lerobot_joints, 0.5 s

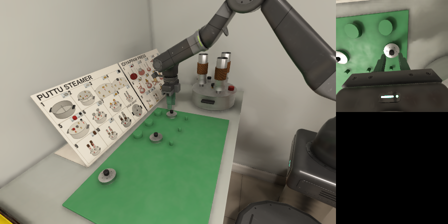R joints -6 59 60 0 62 -7, 697 3 74, 0 0 -100, 22 -97 0, 35. Torso joints 457. Base. Camera 254 604 468, 53 -68 -50, -80 -59 -4
{"j1.pos": -6.1, "j2.pos": 58.5, "j3.pos": 60.0, "j4.pos": 0.0, "j5.pos": 61.5, "j6.pos": -6.8, "grip.pos": 32, "t1.pos": 456.9, "forward.pos": 0.0, "left.pos": 0.0, "turn_left.pos": 0.0}

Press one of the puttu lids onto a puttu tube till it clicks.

{"j1.pos": -6.2, "j2.pos": 61.6, "j3.pos": 60.6, "j4.pos": 0.0, "j5.pos": 57.9, "j6.pos": -6.8, "grip.pos": 32, "t1.pos": 456.9, "forward.pos": 0.0, "left.pos": -0.1, "turn_left.pos": 0.0}
